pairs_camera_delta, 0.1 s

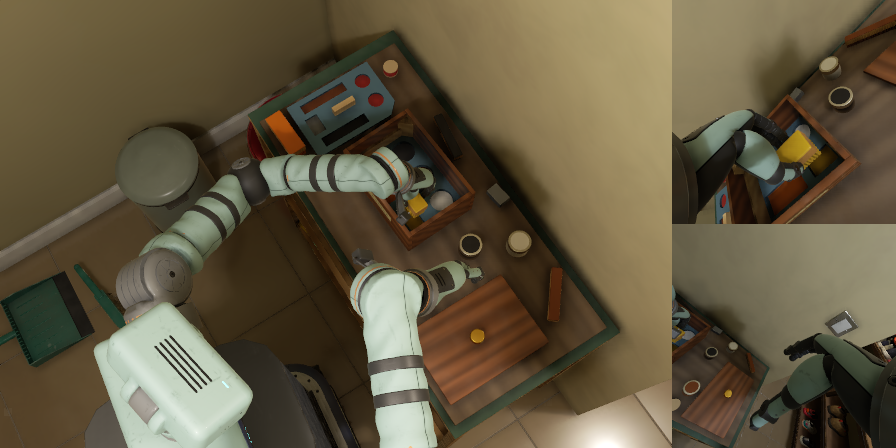R 160 96 1166, 8 31 95, 90 -43 6, 81, tips 13 -10 103, 18 89 104, 3 90 105. L 156 -52 1551, -8 42 90, -83 48 -30, 27, tips 13 -19 104, 17 -58 105, 3 -59 105. Base. Camera 1615, -8 -32 -95

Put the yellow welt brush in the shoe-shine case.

R: position x=+0 y=+0 z=+0 | L: position x=+3 y=+8 z=+26 rotation rx=+0.1 ry=+2.2 rz=+0.6 grip=-14 thumb thumb_x=+1 thumb_y=-17 thumb_z=-5 index index_x=+0 index_y=+13 index_z=-3 middle middle_x=+0 middle_y=+7 middle_z=-2 | base forward=+0 left=+0 turn_left=+0.0
